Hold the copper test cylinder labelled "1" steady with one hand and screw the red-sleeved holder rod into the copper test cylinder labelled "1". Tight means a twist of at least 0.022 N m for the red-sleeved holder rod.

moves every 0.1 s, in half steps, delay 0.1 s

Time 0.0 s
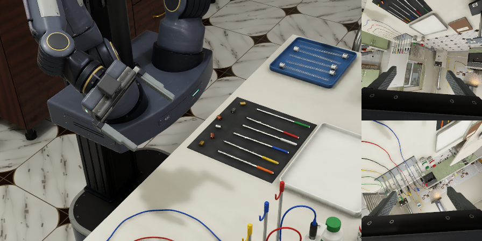C539 R479670455579545458560458568110e411610547 L561649567511539409599508515110e492617667

hold
R499500502497496501500 L500500500501502496500
R501500503494492504492 L498500499505502491492
R503500503489484507500 L496502499509506484500
R504502506484476510494 L496504499512508477494
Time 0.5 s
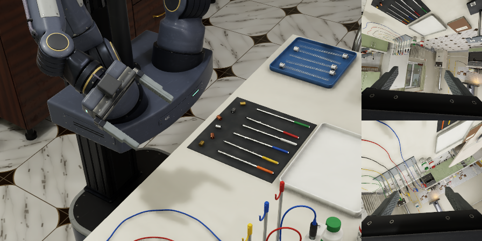C539 R479670456580545461557463574102e411610546 L561650567512542410599501513102e492617667

R506502506481470513500 L497508497514510471500
R508504507479468512494 L493510496516512470495
R511504510477468512500 L489512494518514470500
R511506510480468510495 L488514492518512470494
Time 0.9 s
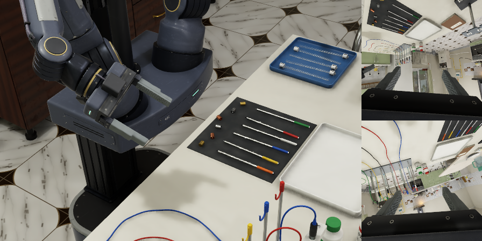C539 R481671457583547471543477587090e411610542 L560651566514548413598482505091e492618667

R515506511480468508500 L486516491516514470500
R517508514479468508494 L485516489516514471494
R518508514477468507500 L483518488518516472500
R518508514477468505494 L483520486518516472495
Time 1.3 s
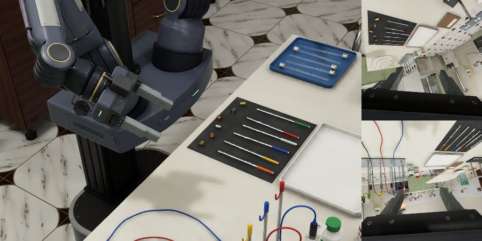C539 R484673460586549485520496598079e412610536 L557655564516556419591459490079e492617667

R522510516477466505500 L480524485518516472500
R522508518478466503494 L478524484518516472494
R524508518479468501500 L478526482519518473500
R524510518479468501495 L476526482519518475495
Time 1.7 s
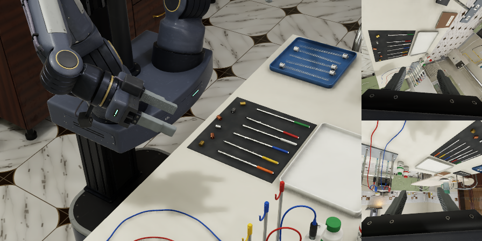C539 R489675463586550498496512599067e414610530 L553661560519563425578444473068e493617666

R527512519479468499500 L476528482519518475500
R527512519477468499494 L475530481519520475494
R527512521478466497500 L473532479518520476500
R527512521478466497494 L473532479518520476494
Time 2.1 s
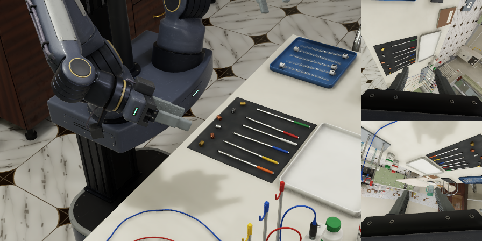C539 R495677467586550510473528592056e417611524 L548667556521569431562436455057e496615663

R529512522478466495500 L473532479520520477500
R529510522478468495494 L473532479520522477495
R530512524479468493500 L474534477519522479500
R528512524480468491495 L474534477519522479494
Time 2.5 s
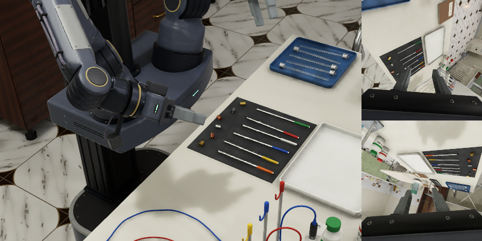C539 R501680472584550523453543577044e420611518 L542674551523575438543435437046e501613659

R529512522478468491500 L474536477519522479500
R530512523478468491494 L474536477519524479494
R530512524480468489500 L475536479519524481500
R527512526481468487494 L475536479521524482495
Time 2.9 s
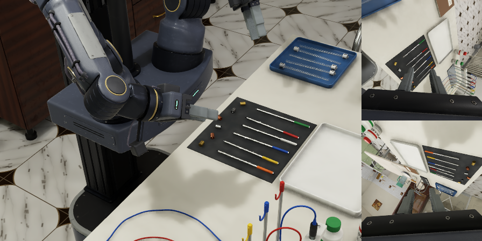C539 R507683476580548535441557557033e425613512 L537682546524580445522441423034e508612651

R527512526480468485500 L476538477521524482500
R528512524480468485496 L478536478521526482494
R528512524482468486500 L477538480522526484500
R525510525482470484497 L479536481520526483500
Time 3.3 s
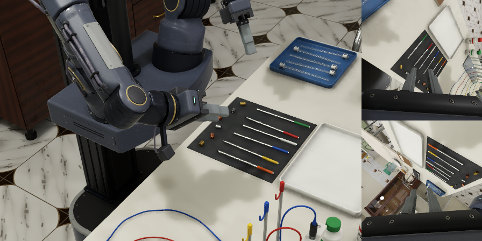C539 R513686481576546547437570533023e430615506 L532690541526585454499453412023e517611641

R524510525482470484500 L481536481520526485500
R522510524483470482500 L483536482521526486497
R524510525483470480500 L485538482521526486500
R521510526483470480500 L487538483521526486500
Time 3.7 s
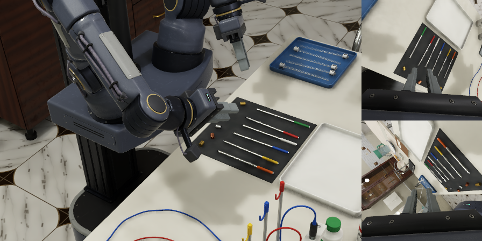C539 R519688486570543557442581510020e435618500 L529698537527589463477468408020e524612628

R519508525483470480500 L488536486521526488500
R520508523484470478500 L490534486521528488500
R518508523487470477500 L494534487520528490500
R516508522487472477500 L496534488522528490500
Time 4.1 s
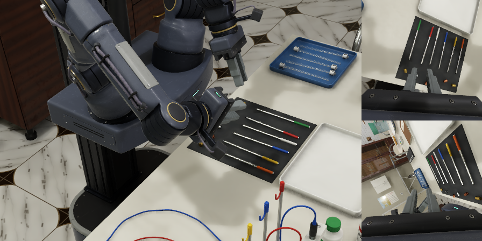C539 R523690490563539567456589489020e440621495 L527706533528591471457485411020e528614616

R513506523487474477500 L497536489520524492500
R512504523487474475500 L501538490515522492500
R508504520490476478500 L502536492512516496500
R506504513492482485500 L502524492508510496500
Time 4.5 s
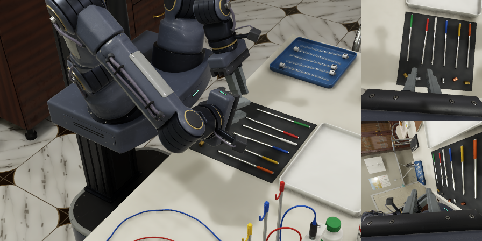C539 R525692494556535575475594475020e444624490 L527714531529593478443498418020e531617606

R503502509495490490500 L501514496
hold
L499500504500500500500
hold
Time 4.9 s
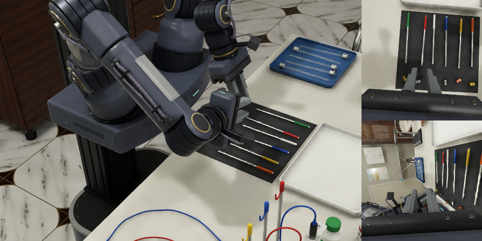C539 R526692495554534577481594472020e445625489 L527716530529593479441500419020e532618604

hold
hold
hold
R499496504 L501498504
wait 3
L511500493
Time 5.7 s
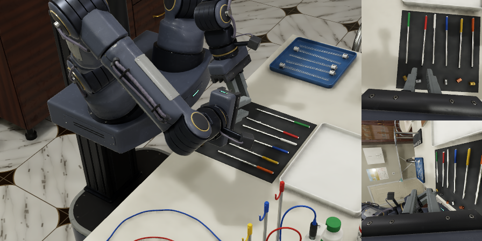C539 R526692495554534577481594472020e445625490 L528716530529593479441500419020e532618604

L524504485
L543512472
L555516461500502500500
L558522458
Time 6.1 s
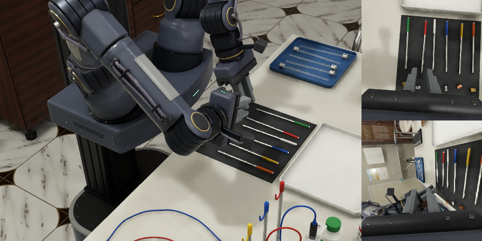C539 R526692495554534577481594472020e445625490 L534718526529593479441500419020e535621601

L552524462
L535520478
L521516488
hold
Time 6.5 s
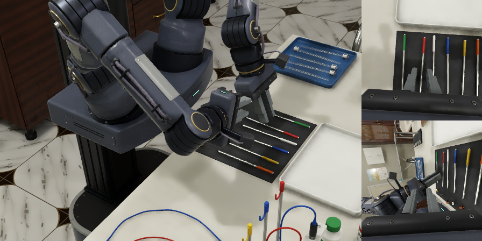C539 R526692495554534577481594472020e445625490 L543722519529593479441501419020e539625596

hold
L499498502
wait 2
L499502502
L499506502
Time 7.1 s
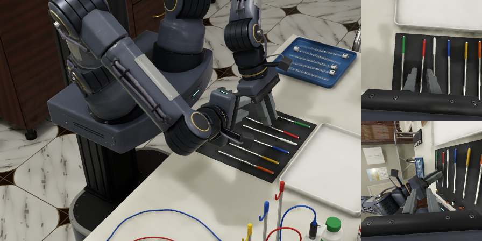C539 R526692495554534577481594472020e445625490 L544723518529593479441500419020e539625595

L499508502
L499508502
L499508504
L499508504
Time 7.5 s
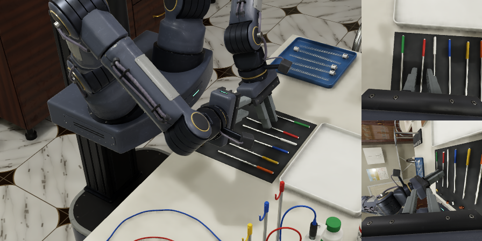C539 R526692495554534577481594472020e445625490 L544725518529593479441500420020e539626594

L499506502
L499504502
L499502502
L499502502
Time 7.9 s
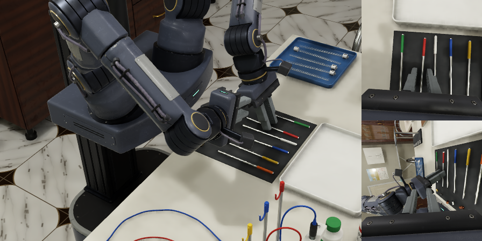C539 R526692495554534577481594472020e445625490 L544726518529593479441500419020e539626594

L499502502
L499504502
hold
L499498502
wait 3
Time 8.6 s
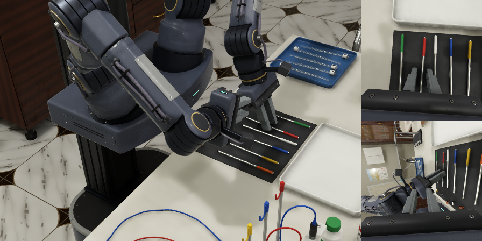C539 R526692495554534577481594472020e445625490 L544727518529593479441500419020e539626593

hold
hold
L499500502500500500480
hold
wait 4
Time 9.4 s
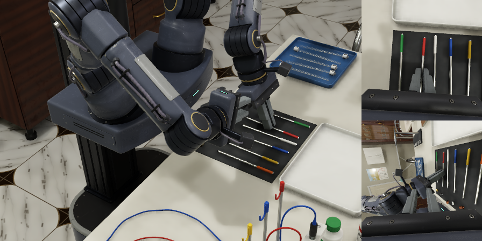C539 R526692495554534577481594472020e445625490 L544727518529593479441500419005e539626593

hold
hold
L499484504499502502500
L499466504499508502500
L499454502499518504500
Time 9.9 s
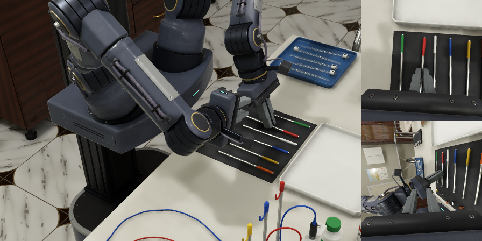C539 R526692495554534577481594472020e445625490 L544725518528594479440500420005e539626594

L498452499499526504500
L498458499498532506500
L496466499498536506500
L496472499496538505500
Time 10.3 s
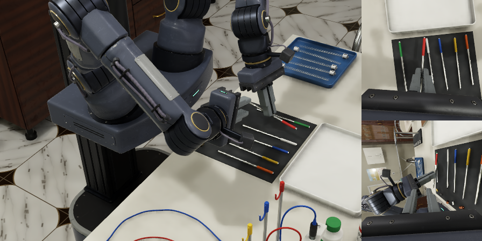C539 R526692495554534577481594472020e445625490 L543715518519594472423497436005e542624604

L496474499496538505500
L496474499494538504500
L498476499494538504500
L497478501492538504500
